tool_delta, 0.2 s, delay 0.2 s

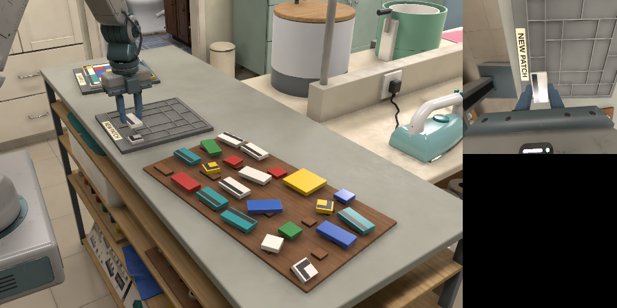R -257 492 1030, 0 100 -1, 83 1 56, 31. Base. Camera 561, 0 51 86, 100 0 0

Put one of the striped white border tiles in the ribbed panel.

R576501512499500506469 B500500500
